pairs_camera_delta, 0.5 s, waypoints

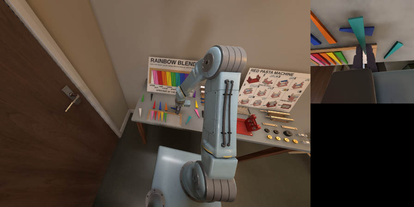R 174 38 809, 0 60 80, 100 6 -5, 8. Camera 724, 0 -60 -80

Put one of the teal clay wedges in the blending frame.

position x=-70 y=+71 z=-37 rotation rx=-0.1 ry=+1.0 rz=+1.4 grip=-8
